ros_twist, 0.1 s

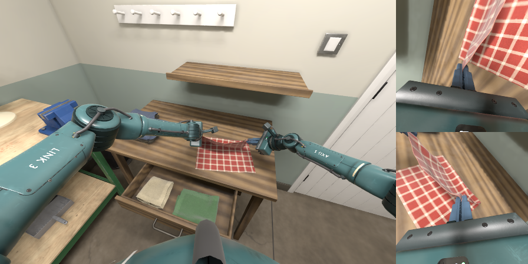R 661 -229 863, 62 52 -58, 78 -50 38, 2. L 677 24 874, 69 -13 -71, -72 2 -70, 2. Base. Head 3 40. Camera 114 4 1375, 76 4 -64, 5 -100 0

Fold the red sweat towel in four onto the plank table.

right_twist: {linear: {x: -0.069, y: 0.007, z: -0.061}, angular: {x: -0.22, y: -0.13, z: 0.37}}
right_gripper: {position: 0.000}
left_twist: {linear: {x: -0.071, y: 0.001, z: -0.063}, angular: {x: 0.00, y: 0.00, z: 0.00}}
left_gripper: {position: 0.000}
cmd_vel: {linear: {x: 0.000, y: 0.000}, angular: {z: 0.00}}
head: {pan: 0.00, tilt: 0.00}
